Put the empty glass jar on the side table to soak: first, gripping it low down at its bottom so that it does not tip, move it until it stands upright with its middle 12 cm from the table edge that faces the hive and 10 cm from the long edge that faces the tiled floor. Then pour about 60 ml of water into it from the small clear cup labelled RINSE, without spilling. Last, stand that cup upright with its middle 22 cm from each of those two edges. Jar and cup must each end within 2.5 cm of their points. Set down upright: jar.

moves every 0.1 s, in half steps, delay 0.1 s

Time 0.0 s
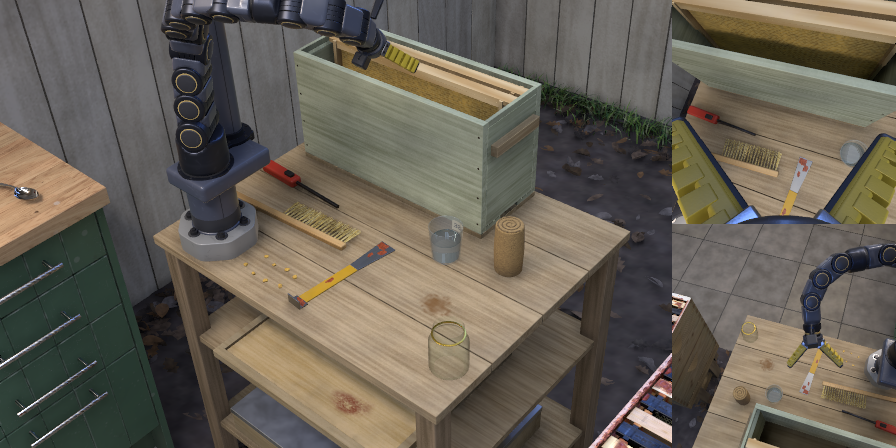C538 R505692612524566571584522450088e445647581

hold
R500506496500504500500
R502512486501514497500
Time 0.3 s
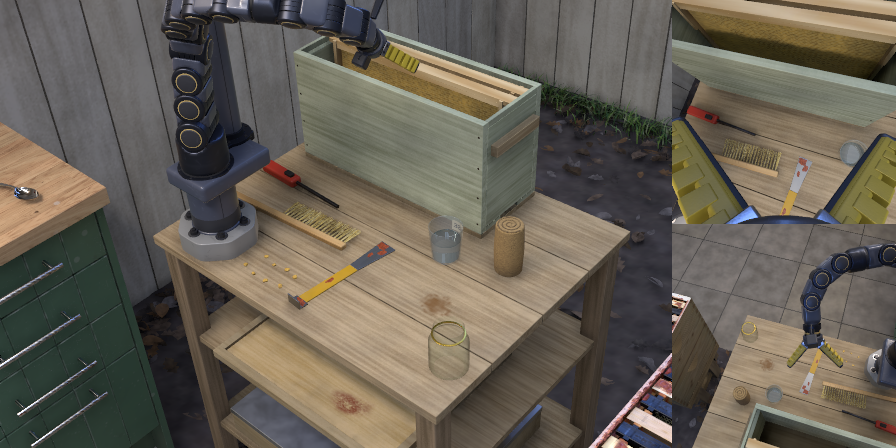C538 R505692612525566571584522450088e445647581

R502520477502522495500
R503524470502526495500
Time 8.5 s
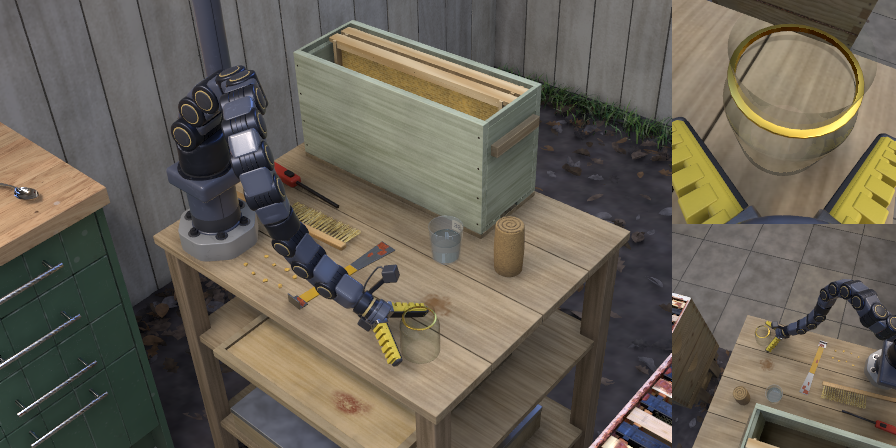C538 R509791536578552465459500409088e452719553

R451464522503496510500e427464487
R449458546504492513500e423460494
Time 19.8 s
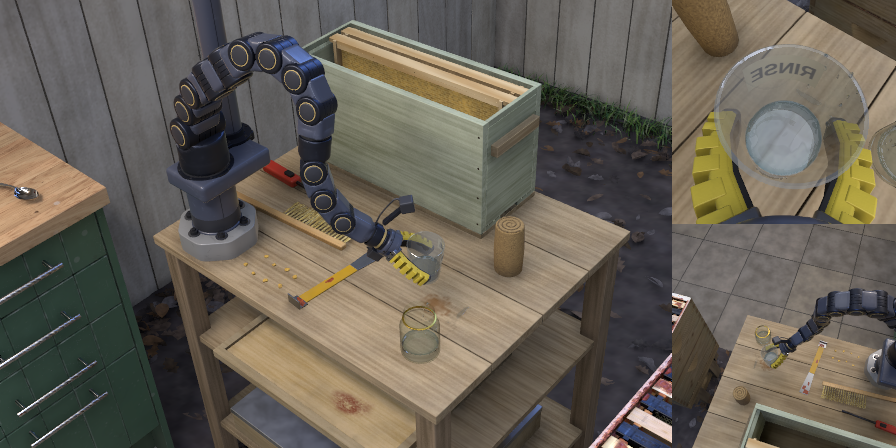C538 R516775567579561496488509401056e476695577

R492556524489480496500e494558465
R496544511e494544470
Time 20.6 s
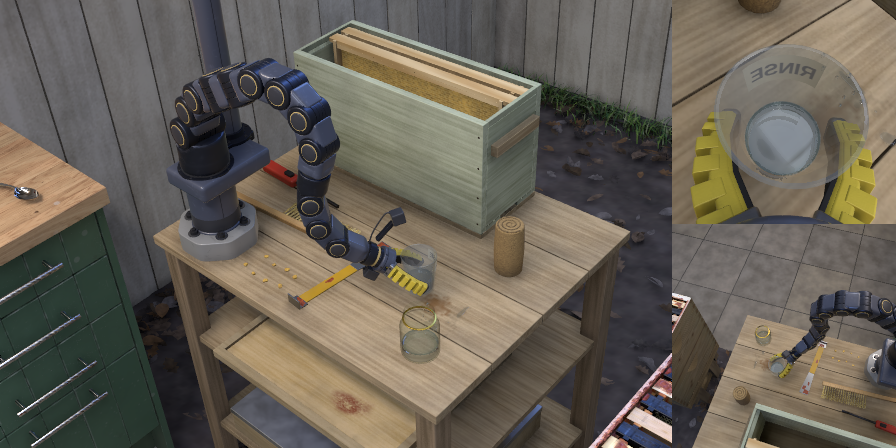C538 R514787574582558505506500400056e475709570

R499514498
R502514499
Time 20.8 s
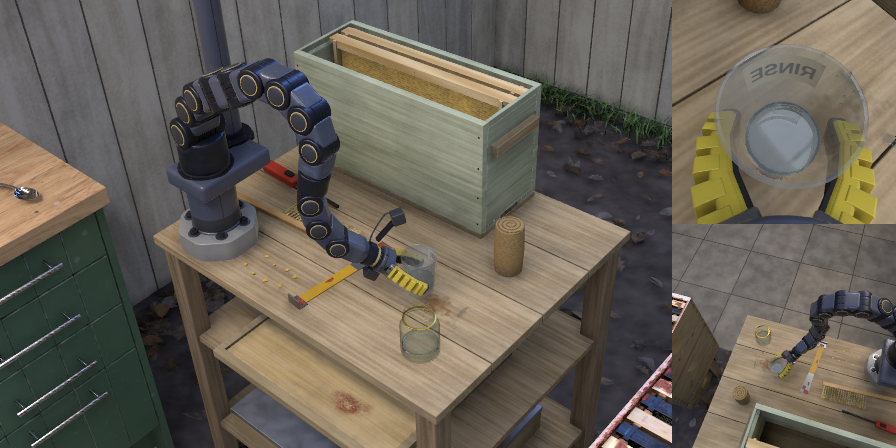C538 R514788574581558505506500400056e475710570

R502510499
R500506500
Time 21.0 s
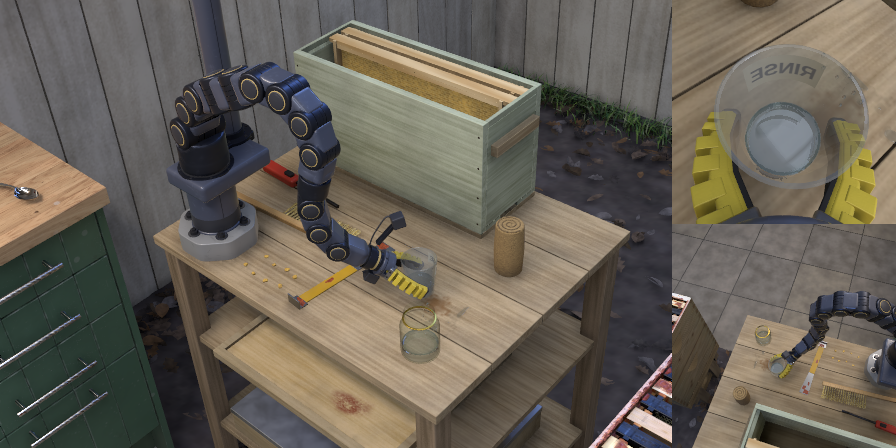C538 R514790574582558505506500400056e476712569

R498504501500500500528
hold
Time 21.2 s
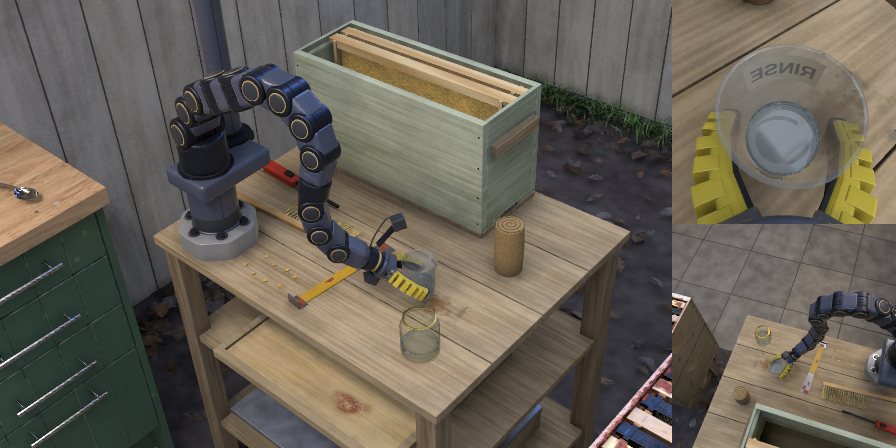C538 R514790574582558505506500400056e476712569

R500502500
hold
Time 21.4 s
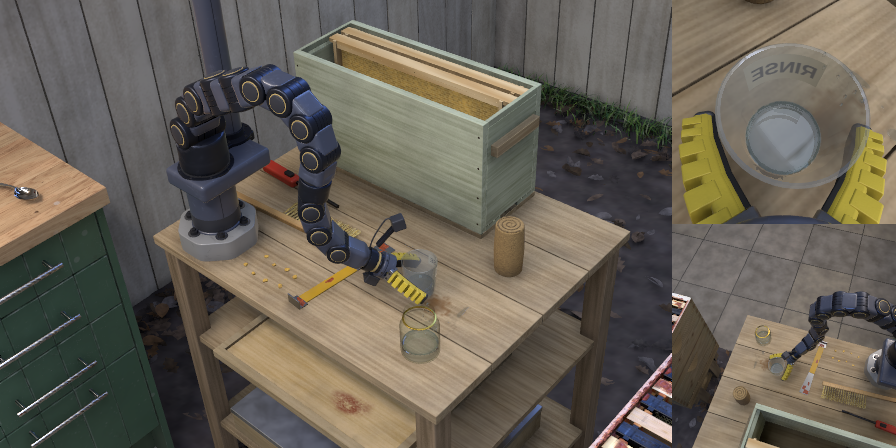C538 R514791574582558505506500400085e476713569

hold
hold
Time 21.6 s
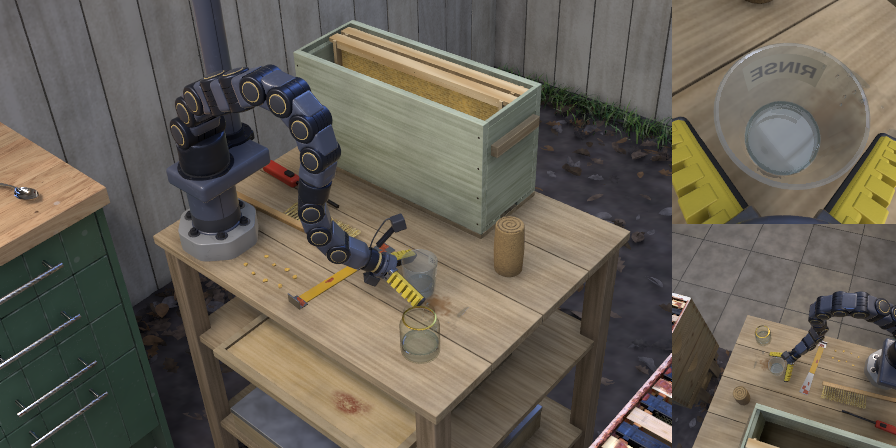C538 R514791574582558505506500400088e476713569

R496490500501500502500
R491480500
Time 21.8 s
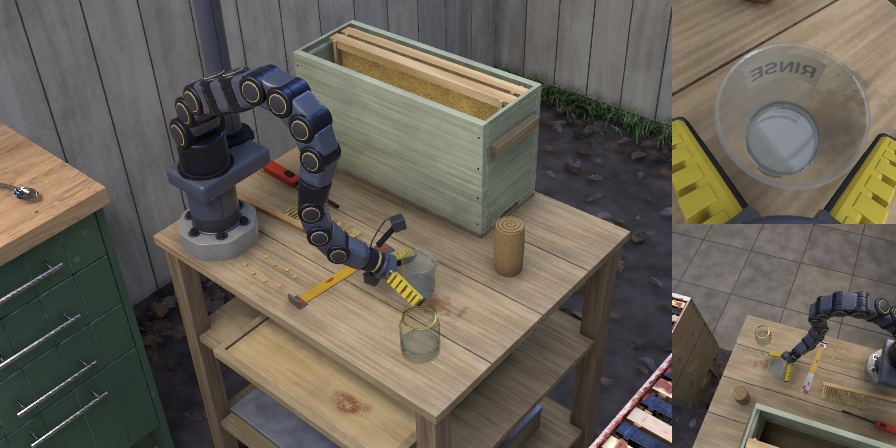C538 R514791574582558505506500400088e476713569

R487462500499500503500
R481442498498500505500
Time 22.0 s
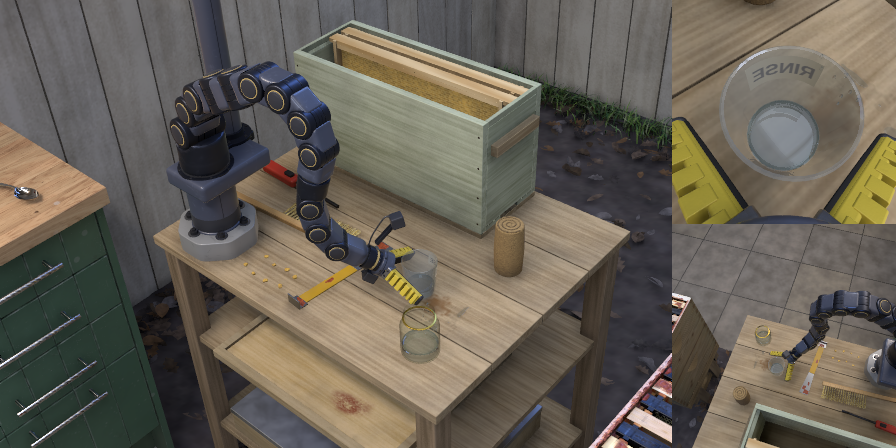C538 R513789574581558505506500400088e475710569

R479426499499500507500
R479420499500500509500e473406522
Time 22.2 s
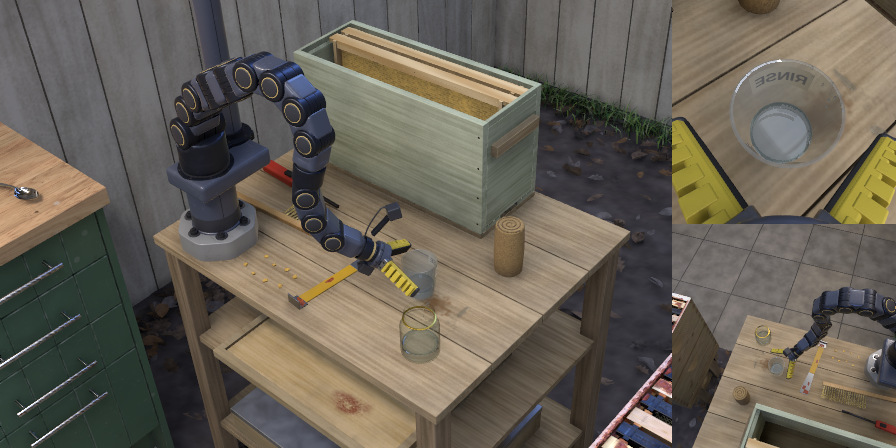C538 R511782573580560504506500400088e473703570

R482424500500500509500e474412524
R487434500502500508500e472424521
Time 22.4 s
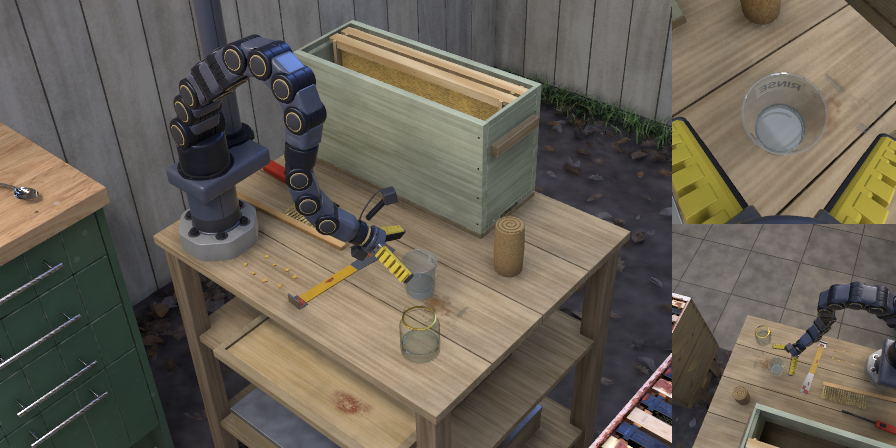C538 R508773573578562504506500400088e470693573

R491454500501500506500e478446513
R496472500499500503500
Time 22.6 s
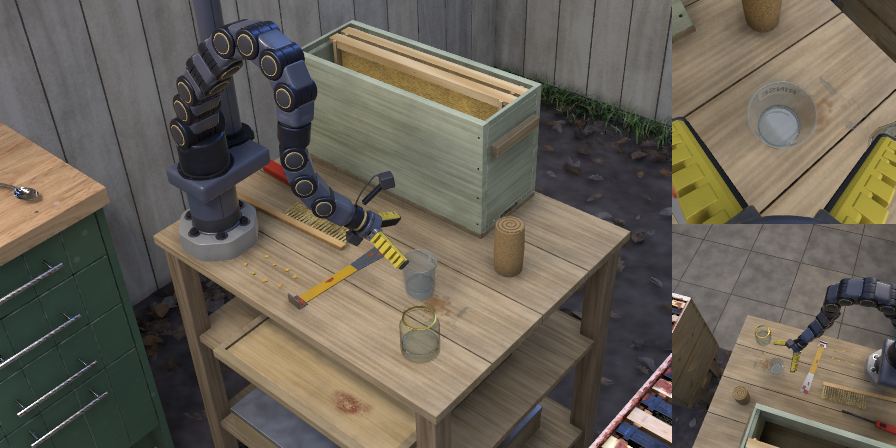C538 R507766573576565504506500400088e467684575

R498488501
hold
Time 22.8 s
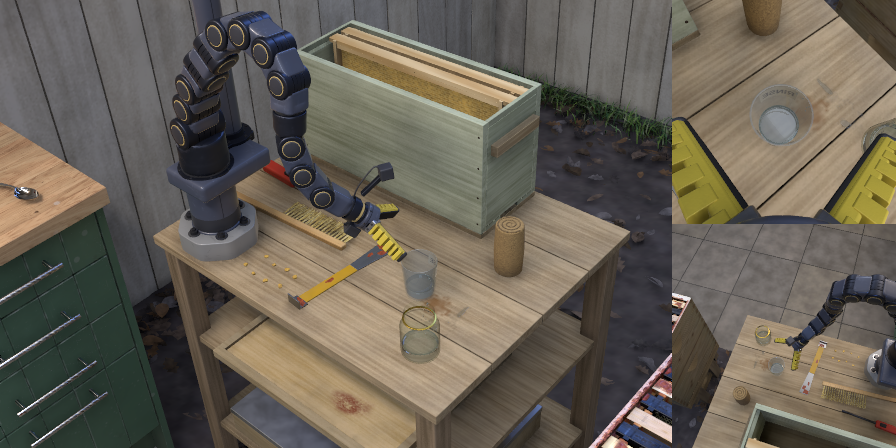C538 R506762573575566504506500400088e465680576

hold
hold
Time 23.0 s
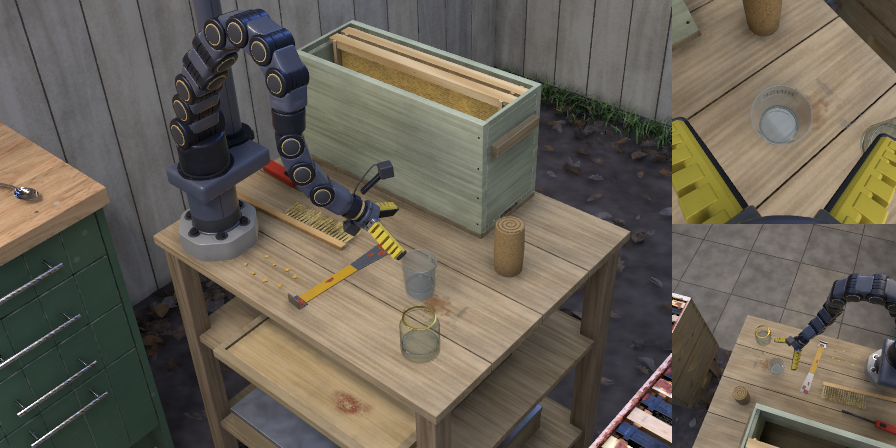C538 R506762573575566504506500400088e465680576

hold
hold
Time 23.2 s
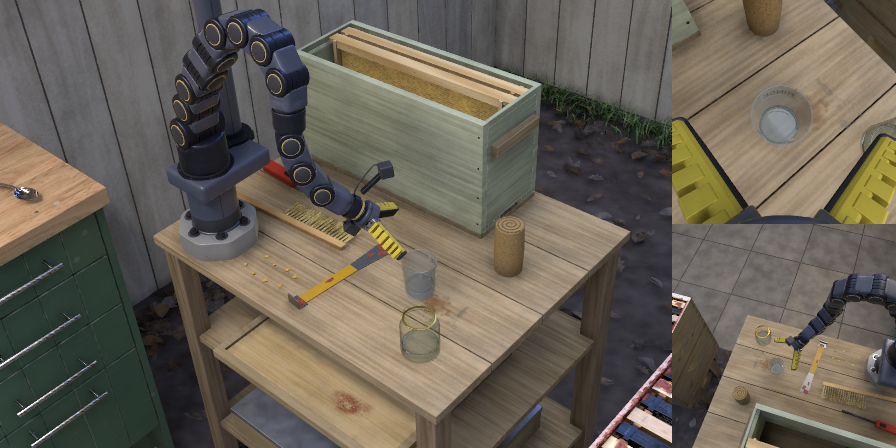C538 R506762573575566504506500400088e465680576

hold
hold
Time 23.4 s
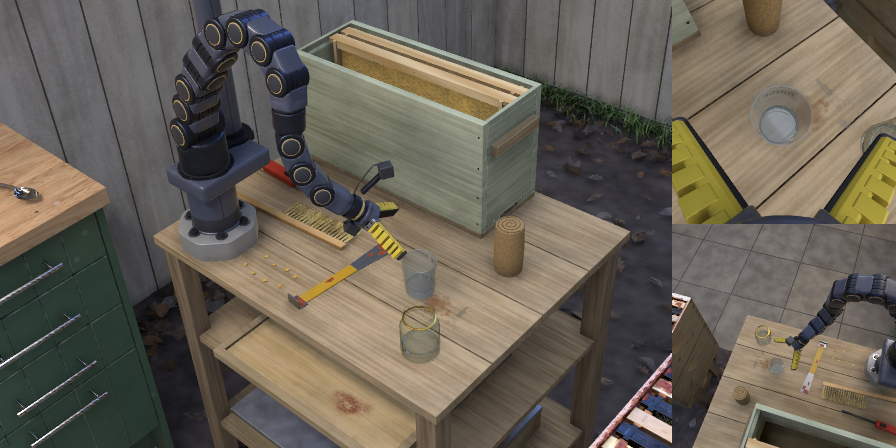C538 R506762573575566504506500400088e465680576

hold
hold
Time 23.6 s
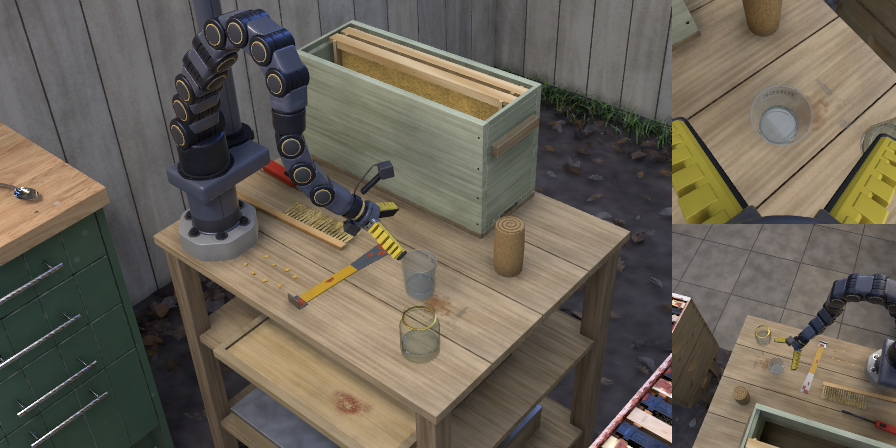C538 R506762573575566504506500400088e465680576

hold
hold
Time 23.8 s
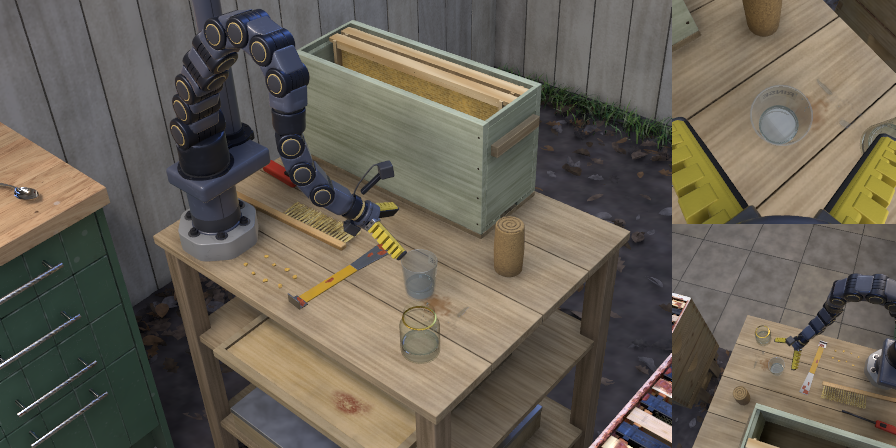C538 R506762573575566504506500400088e465680576

hold
hold
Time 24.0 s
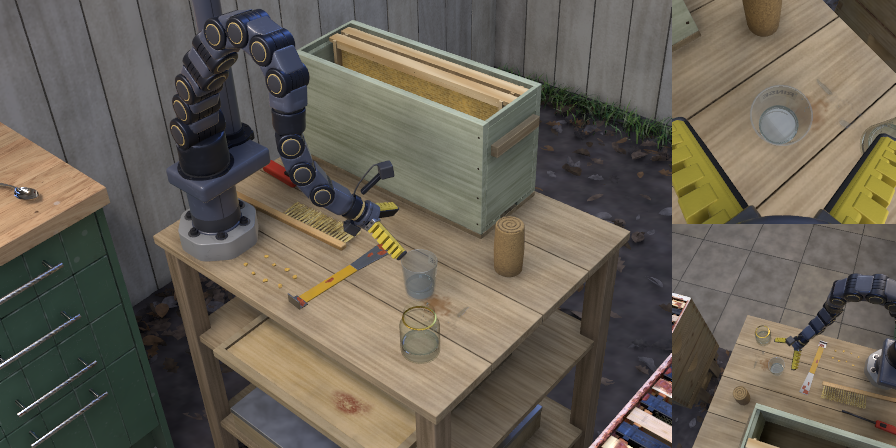C538 R506762573575566504506500400088e465680576

hold
hold
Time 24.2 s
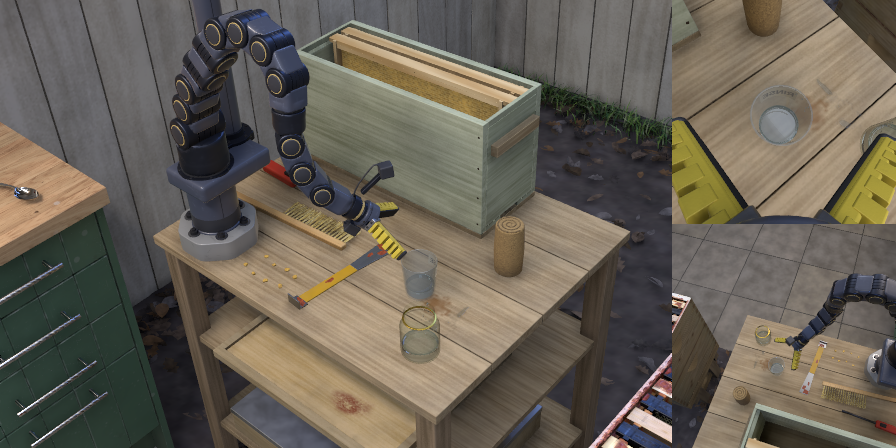C538 R506762573575566504506500400088e465680576

done
